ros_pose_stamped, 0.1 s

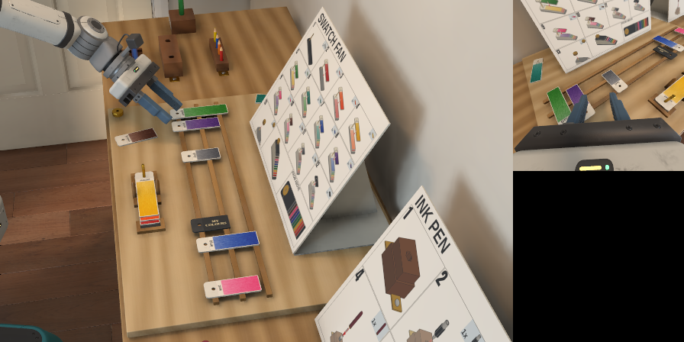R 564 207 86, 77 -20 -61, -26 -97 -1, 41. Camera 861 -1154 1003, -7 79 -61, 100 9 0
pose: {position: {x: 0.5636, y: 0.2073, z: 0.0861}, orientation: {x: 0.890, y: -0.119, z: 0.438, w: 0.053}}
gripper: {position: 0.0408}

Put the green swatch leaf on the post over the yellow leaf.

pose: {position: {x: 0.5679, y: 0.2343, z: 0.0863}, orientation: {x: 0.897, y: -0.044, z: 0.440, w: 0.016}}
